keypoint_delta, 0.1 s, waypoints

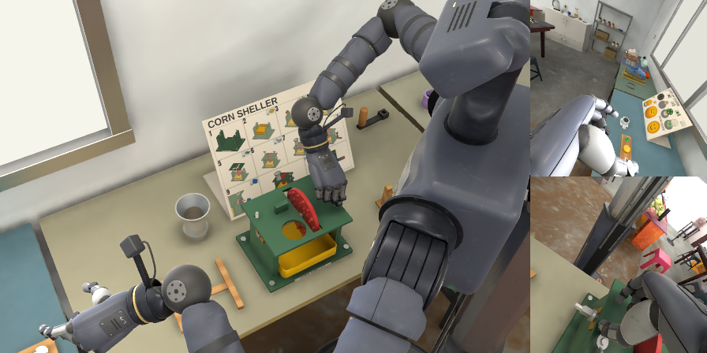R 167 1103 884, 1 100 0, 48 0 -87, 22, tips 26 21 124, 15 72 125, 6 43 74, -10 40 66, -22 39 60. L -311 850 447, -69 53 49, 58 0 81, 51, tips 15 -2 125, 15 -93 125, 6 -44 74, -10 -40 66, -22 -39 60. Base. Camera 2071, 1 76 65, 100 -1 0

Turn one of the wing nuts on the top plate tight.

R495500497506499486490499515t488506499i501500500m500500499r500501499l500500499 L499501498497500497502501504t501500500i500501500m500500500r500500500l500500500 B500500501
